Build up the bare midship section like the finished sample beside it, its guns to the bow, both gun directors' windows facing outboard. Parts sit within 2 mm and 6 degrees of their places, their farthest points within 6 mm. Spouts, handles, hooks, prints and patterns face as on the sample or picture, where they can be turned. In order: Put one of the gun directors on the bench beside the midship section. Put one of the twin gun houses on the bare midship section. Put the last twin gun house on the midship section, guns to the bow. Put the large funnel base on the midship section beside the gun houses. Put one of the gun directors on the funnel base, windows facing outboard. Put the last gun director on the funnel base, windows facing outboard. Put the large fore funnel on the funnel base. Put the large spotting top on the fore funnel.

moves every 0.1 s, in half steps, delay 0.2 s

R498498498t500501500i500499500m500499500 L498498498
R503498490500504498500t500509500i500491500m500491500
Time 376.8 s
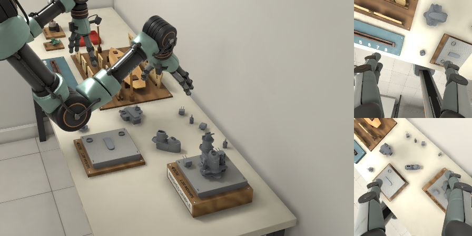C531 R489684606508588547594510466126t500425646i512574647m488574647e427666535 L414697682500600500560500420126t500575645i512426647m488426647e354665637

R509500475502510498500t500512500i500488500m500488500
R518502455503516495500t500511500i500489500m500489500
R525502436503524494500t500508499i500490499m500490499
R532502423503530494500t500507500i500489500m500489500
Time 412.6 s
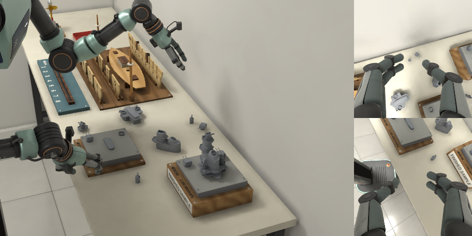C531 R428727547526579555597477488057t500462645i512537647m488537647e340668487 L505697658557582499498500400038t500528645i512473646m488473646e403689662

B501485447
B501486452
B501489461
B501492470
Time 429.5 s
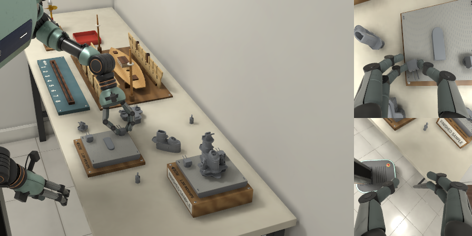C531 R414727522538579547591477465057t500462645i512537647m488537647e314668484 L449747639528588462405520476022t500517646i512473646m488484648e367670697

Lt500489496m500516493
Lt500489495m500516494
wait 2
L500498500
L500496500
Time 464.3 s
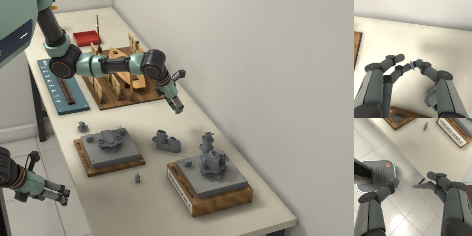C531 R414727521538579547591477465057t500462645i512537647m488537647e314668484 L497735657537588531544512411015t500514646i512475646m488489648e400692662

L472490474497538496500
L470492474497538496500
L470492476497536496500
L472492476495536497500
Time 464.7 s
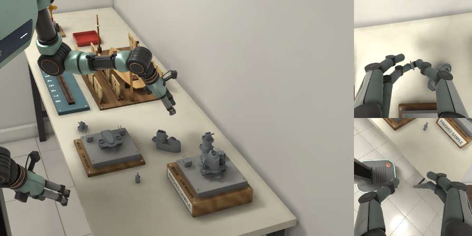C531 R414727521538579547591477465057t500462645i512537647m488537647e314668484 L492733651546587517518510402015t500514646i512475646m488489648e390691667

L472494476495536497500
L472494476495538497500
L472496476495538497500
L472496474496536499500
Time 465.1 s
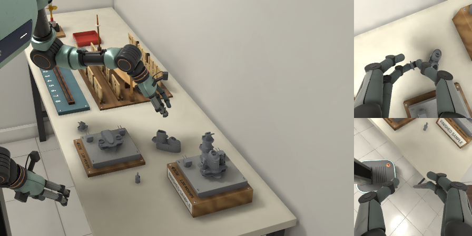C531 R414727521538579547591477465057t500462645i512537647m488537647e314668484 L486731645551586501490507401015t500514646i512475646m488489648e383689675

L474498473496536499500
L474500475496538499500
L474500475496538499500
L474502475496536499500
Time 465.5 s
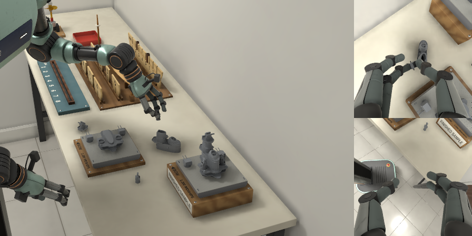C531 R414727521538579547591477465057t500462645i512537647m488537647e314668484 L480731639550585484463505407015t500514646i512475646m488489648e379684682

L474504475496536499500
L474508475496536499500
L476508475494536499500
L474510473494538501500
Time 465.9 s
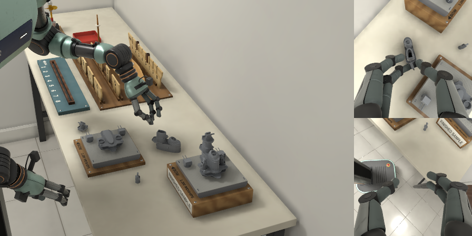C531 R414727522538579547591477465057t500462645i512537647m488537647e314668484 L475732634546584471442503419015t500514646i512475646m488489648e378682686

L474514475496538501500
L476514475496536501500
L479512479496530501500
L486508484496522501500
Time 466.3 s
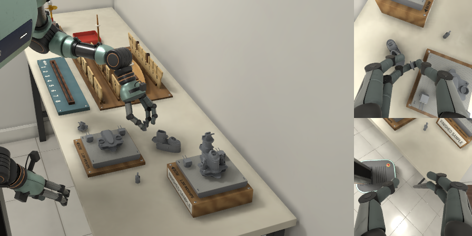C531 R414727522538579547591477465057t500462645i512537647m488537647e314668484 L469735627534583455420501441015t500514646i512475646m488489648e378681687

L491504491498512500500
hold
hold
hold
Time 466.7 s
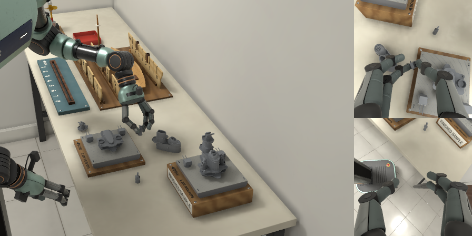C531 R414727521538579547591477465057t500462645i512537647m488537647e314668484 L467737625529582450414500449015t500514646i512475646m488489648e378682686

R498494500 L500496500
R498482500e500484500 L500484500e500484500
R500466500e501468504 L500466500e500466500
R500454500e500456500 L498452502e500454502
R498446500e501448490 L498446502e503452508
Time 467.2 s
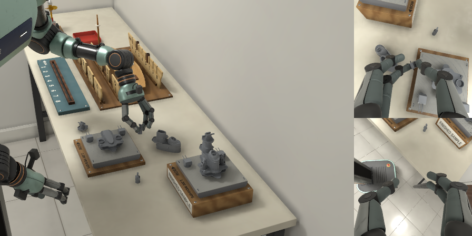C531 R414723521538579547591477465057t500462645i512537647m488537647e314664484 L467733624529582450414500449015t500514646i512475646m488489648e378678686

R498450500e501452492 L498450500e503456504
R498456500e500456498 L500454500e500458500
R498458500e500460502 L500458500e500458500
R498462500e499462506 L498462500e499460496
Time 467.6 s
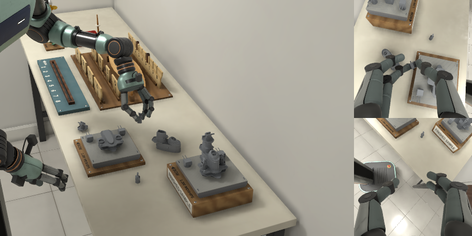C531 R414712521538579547591477465057t500462645i512537647m488537647e314654482 L467722625529582450414500449015t500514646i512475646m488489648e378668687

R498474500e498474516 L498474500e497468492
hold
hold
hold
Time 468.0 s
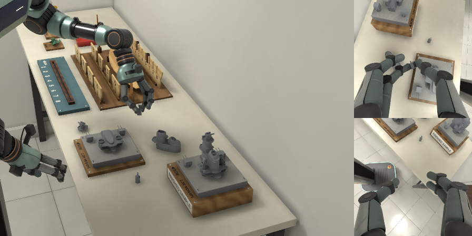C531 R414707521538579547591477465057t500462645i512537647m488537647e314648484 L467717625529582450414500449015t500514646i512475646m488489648e378662686

hold
hold
L486504498504508497500
L471508494506516497500
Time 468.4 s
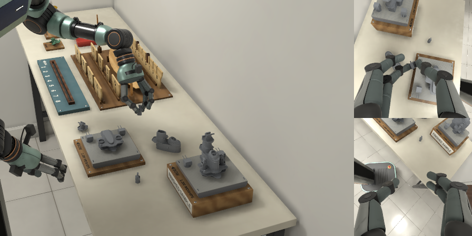C531 R414707521538579547591477465057t500462645i512537647m488537647e314648484 L467717625529582450414500449015t500514646i512475646m488489648e378662686

L454514488510522497500
L441518486514528496500
L435520483515532494500
L433522483515534492500
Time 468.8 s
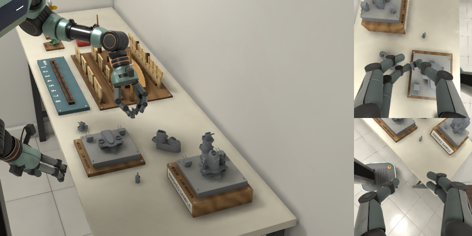C531 R414707522538579547591477465057t500462645i512537647m488537647e314648484 L460719623524584452408504461015t500514646i512475646m488489648e374663684

L435522485513534492500
L435522485513534492500
L440522486511530492500
L443522486509528493500
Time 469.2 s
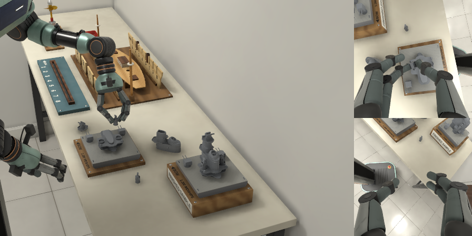C531 R414707521538579547591477465057t500462645i512537647m488537647e314648484 L444725619517588456402514489015t500514646i512475646m488489648e361664674

L458526490507522493500
L477530493505512495500
L490528497502506498500
L498524500500502500500
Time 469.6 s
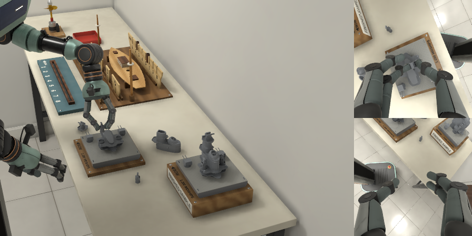C531 R414707521538579547591477465057t500462645i512537647m488537647e314648484 L434731617515590459402519506015t500514646i512475646m488489648e352664666

L501520504
L500516502
hold
L500502500
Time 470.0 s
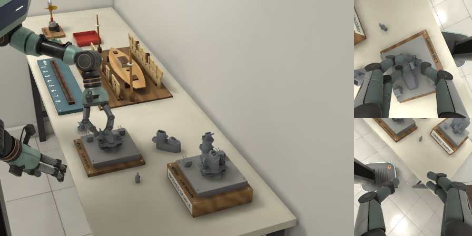C531 R414707521538579547591477465057t500462645i512537647m488537647e314648484 L434736617514590459402519507015t500514646i512475646m488489648e352664665

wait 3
L500500502
L500504502502498500500
L500506502
L500506500
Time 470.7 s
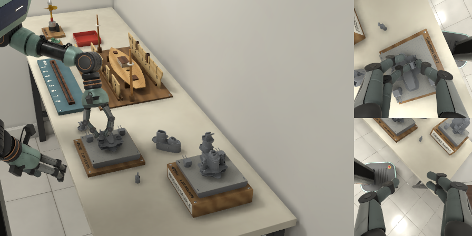C531 R414707521538579547591477465057t500462645i512537647m488537647e314648484 L434736617515590459402519507015t500514646i512475646m488489648e352665664

L500504500
L500504502
L498504502
hold
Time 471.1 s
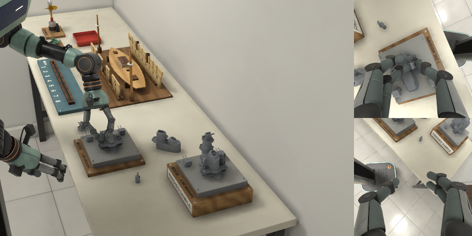C531 R414707521538579547591477465057t500462645i512537647m488537647e314648484 L434738617515590460402519506015t500514646i512475646m488489648e352665663

L498502500500500502500
L500504500
L500504502
L500498502t500498499m500502499
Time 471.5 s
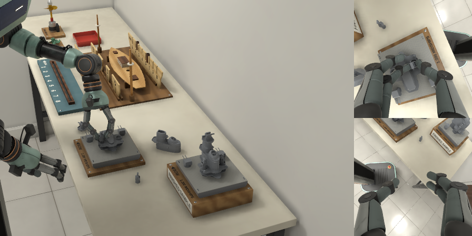C531 R414707521538579547591477465057t500462645i512537647m488537647e314648484 L434738617514590460402518506015t500514646i512475646m488489647e353665663

Lt500497498m500502498
Lt500496497m500504497
Lt500494496m500507496
Lt500493496m500510496
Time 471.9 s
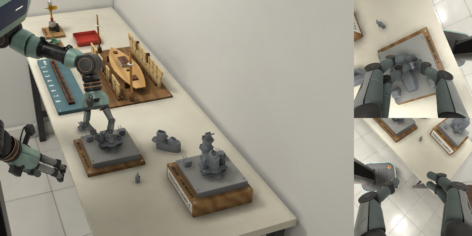C531 R414707521538579547591477465057t500462645i512537647m488537647e314648484 L434738617514591460402518506016t500514646i512475646m488487647e353665663

Lt500493497m500513496
hold
hold
L498500502498498500500
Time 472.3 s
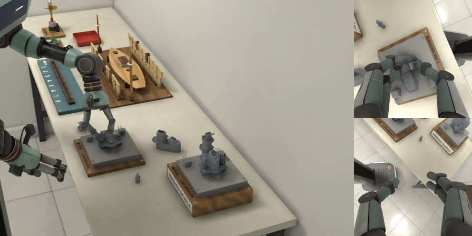C531 R414707521538579547591477465057t500462645i512537647m488537647e314648484 L434738617514591460402518506014t500513644i512475646m488488647e353665663

L498502502
L498504500
L500504500
L500504500
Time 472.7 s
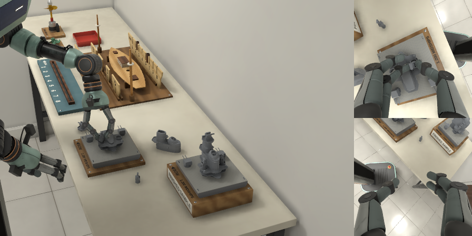C531 R414707521538579547591477465057t500462645i512537647m488537647e314648484 L434739617514590459402518505015t500513645i512475646m488488647e353665664

L500504502
L500506502t500499502m500504499
L500506502m500506498
L500506502t500498503m500508497
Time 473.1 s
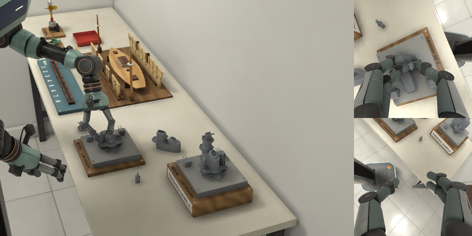C531 R414707521538579547591477465057t500462645i512537647m488537647e314648484 L434739617515590459402518505015t500513645i512475646m488488647e353665663

Lt500495501m500510496
L500504500t500493499m500512496
Lt500491495m500512495
L500504502
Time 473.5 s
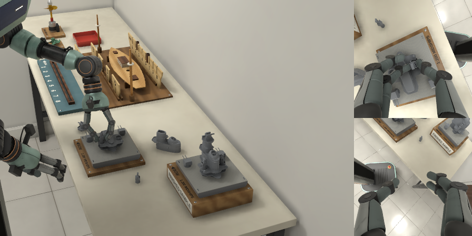C531 R414707521538579547591477465057t500462645i512537647m488537647e314648484 L434740617515590459402518505016t500515649i512475646m488489647e353665663

Lt500498496m500502499
Lt500496495
Lt500494494m500503499
Lt500492494m500505499
